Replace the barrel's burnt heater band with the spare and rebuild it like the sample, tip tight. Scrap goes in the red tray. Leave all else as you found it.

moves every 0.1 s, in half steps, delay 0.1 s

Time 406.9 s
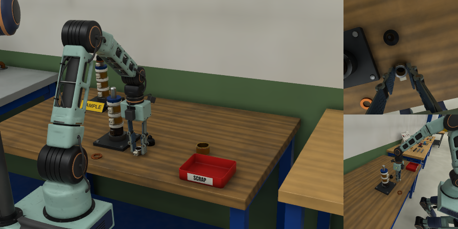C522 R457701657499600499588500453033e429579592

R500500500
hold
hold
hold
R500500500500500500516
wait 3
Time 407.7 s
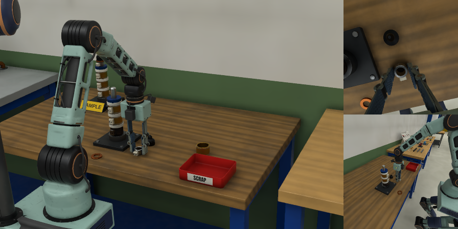C522 R457701657499600499588500453049e429579592

hold
R500482500
R500460500
R498434502
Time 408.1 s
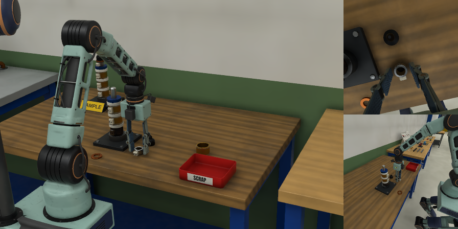C522 R457698657499600499588500453049e428578590

R497412504500500500524
R491402509
R488400514
R486402518
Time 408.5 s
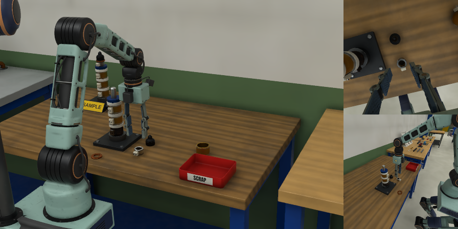C522 R456679658500600500588500453063e425575583

R484400518
R483402521
R479406525
R471412538
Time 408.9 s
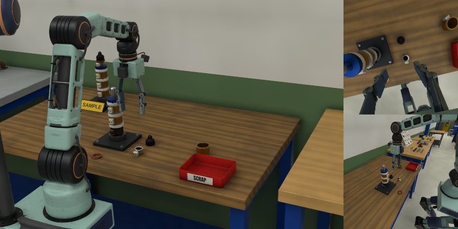C522 R452657663500600500588500453073e423574581

R460424550
R450448563
R443468574
R443502574
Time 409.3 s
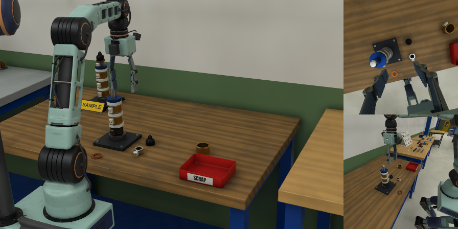C522 R443642674500600499588500453073e423578591

R448536565
R467558543
R486568518
R498558502
